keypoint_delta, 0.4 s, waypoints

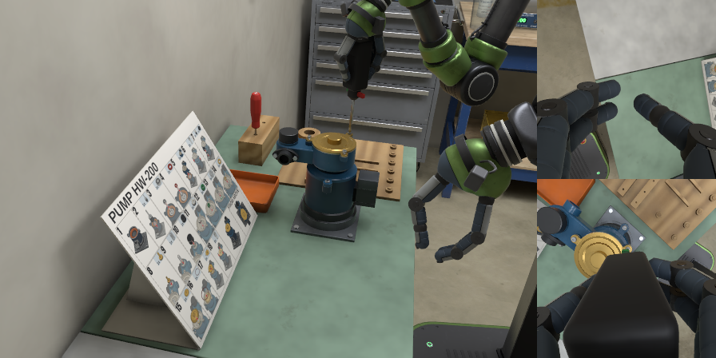R 196 392 1094, -6 99 9, 85 1 53, 36, tips 0 -26 144, 12 26 146, -12 27 146. L 234 447 569, -36 91 -23, -83 -20 51, 13, tips 0 15 145, 12 -14 147, -12 -15 147. Base. Camera 740, 1 52 85, 100 -2 0

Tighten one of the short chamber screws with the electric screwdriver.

R499505501515502507491501491t500522493i500482494m500481495 L500500500503501498495499502t500499499i500500500m500500500 B500500500
